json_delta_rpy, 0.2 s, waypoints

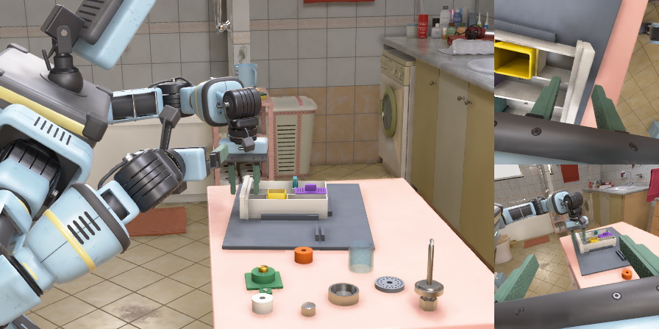R 353 -285 284, 35 93 -7, 93 -35 9, 110. L 505 145 70, 1 1 -100, -97 22 -1, 44. Base. Camera 286 -1466 603, 13 95 -28, 99 -15 -2

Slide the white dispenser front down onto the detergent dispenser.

{"right": {"position": {"x": 0.0, "y": 0.0, "z": -0.1}}, "left": {"position": {"x": -0.2, "y": 0.1, "z": 14.5}, "rotation": {"roll": -0.2, "pitch": 0.3, "yaw": 0.2}}, "base": {"forward": -0.8, "left": 0.2, "turn_left": 0.0}}
